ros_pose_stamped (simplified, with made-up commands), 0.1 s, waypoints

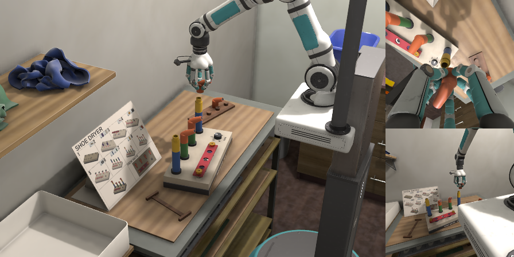R 560 40 286, -2 2 -100, -15 -99 -1, 26, tips 0 -20 146, 20 -6 146, 13 17 146, -13 18 146, -21 -7 147. Base. Camera -364 1903 1370, 39 -75 -53, -89 -46 0
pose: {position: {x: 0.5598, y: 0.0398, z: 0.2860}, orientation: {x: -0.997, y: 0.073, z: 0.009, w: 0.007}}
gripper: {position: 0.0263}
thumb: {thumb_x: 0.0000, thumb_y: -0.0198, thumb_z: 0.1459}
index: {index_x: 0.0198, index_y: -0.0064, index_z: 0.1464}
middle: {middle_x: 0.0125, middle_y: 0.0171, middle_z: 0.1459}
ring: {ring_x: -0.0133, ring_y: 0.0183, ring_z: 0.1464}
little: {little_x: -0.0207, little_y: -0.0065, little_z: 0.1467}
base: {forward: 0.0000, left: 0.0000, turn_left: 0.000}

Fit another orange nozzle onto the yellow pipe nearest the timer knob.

pose: {position: {x: 0.5574, y: 0.0528, z: 0.2829}, orientation: {x: -0.997, y: 0.077, z: 0.011, w: 0.011}}
gripper: {position: 0.0119}
thumb: {thumb_x: 0.0000, thumb_y: -0.0082, thumb_z: 0.1400}
index: {index_x: 0.0026, index_y: -0.0007, index_z: 0.1367}
middle: {middle_x: 0.0031, middle_y: 0.0043, middle_z: 0.1373}
ring: {ring_x: -0.0026, ring_y: 0.0040, ring_z: 0.1371}
little: {little_x: -0.0034, little_y: -0.0008, little_z: 0.1372}
base: {forward: 0.0002, left: 0.0003, turn_left: 0.000}
